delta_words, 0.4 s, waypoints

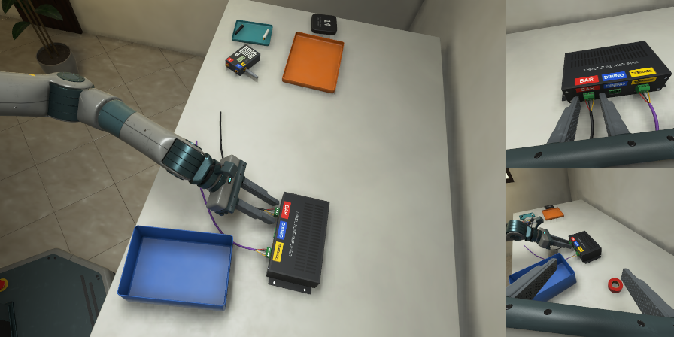R -47 581 -24, 55 51 66, 70 16 -70, 128. L 92 808 345, 77 62 -17, -22 0 -98, 39. Camera 835, 5 87 50, 100 -6 0

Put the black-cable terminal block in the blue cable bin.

R right 0 tipaway 0 L right 1 close 39
